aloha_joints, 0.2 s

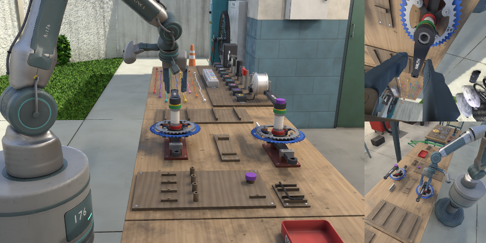R joints -51 13 114 30 42 -75, 289 457 191, -11 40 -91, -96 -27 0, 40. Torso joints 159. Base. Camera 680 -838 513, -24 92 -32, 97 26 0
[-0.896, 0.234, 1.983, 0.531, 0.731, -1.315, 0.44, 0.159, 0.000, 0.000, 0.000]

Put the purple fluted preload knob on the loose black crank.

[-0.858, 0.234, 1.965, 0.503, 0.773, -1.325, 0.50, 0.159, 0.000, 0.000, 0.000]
